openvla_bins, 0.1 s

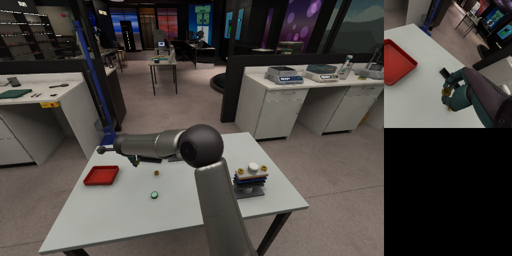R -281 173 772, 0 84 55, -16 -54 83, 17, tips 14 31 124, 24 63 125, 5 64 124, -10 43 56, -22 42 51. Base. Camera 672, 0 -84 -54

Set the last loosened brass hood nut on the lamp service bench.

128 140 136 128 128 128 6 128 128 128 128 128 128 128 128 128 128 128 128 128 128 128 128 128 128
